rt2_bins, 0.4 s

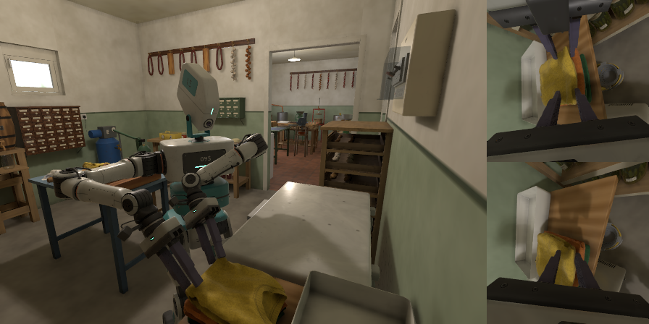R 626 -219 939, 56 37 -74, -60 -43 -67, 36. L 558 -124 943, 74 3 -68, -60 -43 -67, 36. Base. Camera 1147 -348 1388, -85 46 -24, 48 88 -1

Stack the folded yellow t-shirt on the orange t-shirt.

0 112 118 134 119 141 128 183 113 118 135 119 141 128 183 128 128 128
